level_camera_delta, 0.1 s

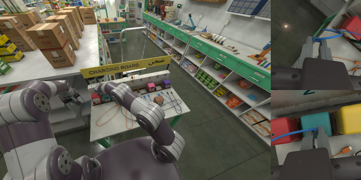R -279 655 538, -15 87 48, 96 0 29, 11. L -442 542 381, -27 93 26, 70 0 71, 16. Base. Camera 775, 0 74 67, 100 0 0

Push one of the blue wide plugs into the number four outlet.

R499505501500500500489 L500500500500500500484 B500500500
